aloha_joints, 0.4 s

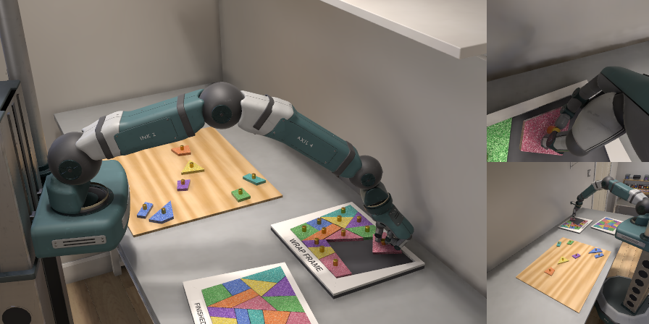R joints 5 65 60 32 38, 767 -26 37, -10 38 -92, 76 -56 -32, 6, tips 20 20 126, 20 41 115, 5 40 64. Torso joints 628. Base. Camera 302 -1335 985, 8 88 -46, 99 -11 -4
[0.084, 1.143, 1.054, 0.554, 0.668, 0.06, 0.020, 0.020, 0.126, 0.020, 0.041, 0.115, 0.005, 0.040, 0.064, 0.628, 0.000, 0.000, 0.000]

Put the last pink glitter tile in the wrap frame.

[0.075, 1.176, 1.014, 0.560, 0.667, 0.00, 0.021, 0.024, 0.125, 0.020, 0.039, 0.114, 0.005, 0.040, 0.064, 0.628, 0.000, 0.000, 0.000]
